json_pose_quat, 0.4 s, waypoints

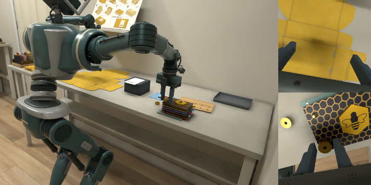R 267 -478 874, -1 1 -100, -5 -100 -1, 34. L 400 139 1006, 38 1 -92, 3 -100 0, 110. Base. Camera -566 -916 1251, 76 55 -35, 60 -80 5
{"right": {"position": [0.267, -0.478, 0.874], "rotation": [0.004, -1.000, 0.023, 0.003], "gripper": 0.034}, "left": {"position": [0.400, 0.139, 1.006], "rotation": [0.001, -0.981, -0.013, -0.194], "gripper": 0.110}, "base": [0.000, 0.000, 0.000]}

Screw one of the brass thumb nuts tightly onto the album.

{"right": {"rotation": [0.006, -0.897, -0.442, 0.002]}}
